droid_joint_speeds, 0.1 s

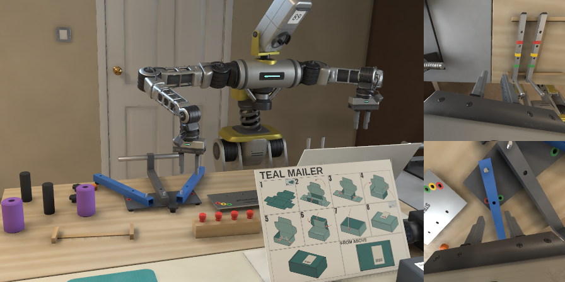R joints 62 89 -79 109 85 -74 53, 338 -436 93, -1 2 -100, -54 -84 -1, 44. L joints 74 76 -66 126 92 -100 35, 339 303 215, 0 1 -100, -26 -97 -1, 30. Torso joints 419. Base. Camera 1816 -946 670, -89 36 -28, 36 93 4

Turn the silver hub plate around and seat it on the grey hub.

[0.07, -0.47, 0.12, -0.51, 0.35, -0.05, -0.78, 0.51, -0.07, -0.64, -0.06, -0.04, -0.15, 0.06, 0.67, 0.73, 0.000, 0.000, 0.000, 0.00]
